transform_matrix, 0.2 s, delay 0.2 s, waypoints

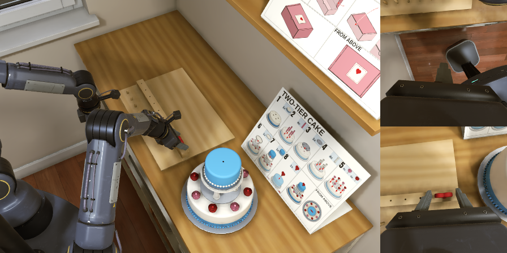R 614 -58 70, 51 -26 -82, -44 -90 0, 60. L 402 130 212, 1 0 -100, -57 -82 0, 0. Base. Camera -47 -605 1238, 49 37 -78, 59 -81 -1
right matrix: 0.736 -0.444 0.512 0.614 -0.363 -0.896 -0.255 -0.058 0.572 0.002 -0.820 0.070; gripper: 0.060
left matrix: 0.824 -0.567 0.006 0.402 -0.567 -0.824 -0.004 0.130 0.007 0.000 -1.000 0.212; gripper: 0.000
base: 0.000 0.000 0.000

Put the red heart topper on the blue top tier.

right matrix: 0.738 -0.432 0.519 0.614 -0.354 -0.902 -0.248 -0.058 0.575 -0.001 -0.818 0.069; gripper: 0.056
left matrix: 0.824 -0.567 0.006 0.402 -0.567 -0.824 -0.003 0.130 0.007 -0.001 -1.000 0.212
base: -0.001 0.000 0.000
